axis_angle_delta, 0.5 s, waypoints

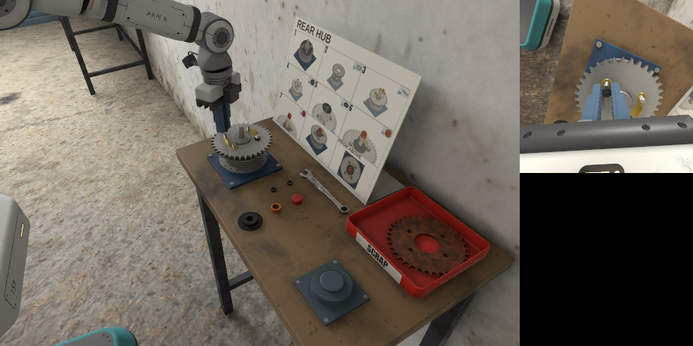R 668 153 116, -1 0 -100, 81 59 -1, 12. Base. Camera 498 -594 605, 25 72 -65, 93 -36 -4

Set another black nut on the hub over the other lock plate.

position: 0.0 0.1 -0.8; rotation: 0.64 -0.39 -0.66 0.2; gripper: 0.9
base: 0.0 0.0 0.0
